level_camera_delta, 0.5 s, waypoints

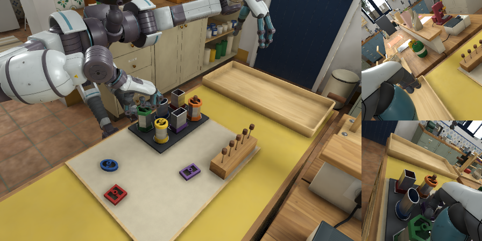R -110 548 693, 4 100 3, 95 -4 31, 29, tips 24 24 135, 25 92 136, 9 56 79. L 291 356 953, 0 100 0, -62 0 78, 119, tips 21 14 152, 30 -130 154, 6 -130 154. Camera 651, 3 64 76, 100 -4 0

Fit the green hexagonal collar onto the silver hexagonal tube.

R500515500500500500485t500505500i500495498m500500500 L500500500
